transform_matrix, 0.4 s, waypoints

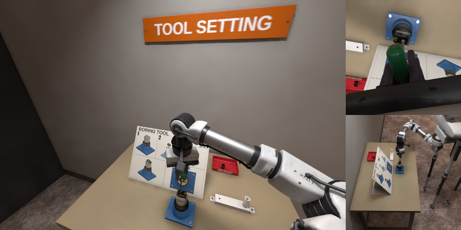R 626 -9 221, 1 0 -100, -17 99 0, 17. Base. Camera 262 5 641, 91 5 -41, 5 -100 0
matrix: -0.986 -0.167 0.006 0.626 -0.167 0.986 -0.002 -0.009 -0.006 -0.003 -1.000 0.221; gripper: 0.017
base: 0.000 0.000 0.000

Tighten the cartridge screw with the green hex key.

matrix: -0.739 0.674 0.005 0.626 0.674 0.739 0.003 -0.010 -0.002 0.006 -1.000 0.220; gripper: 0.000
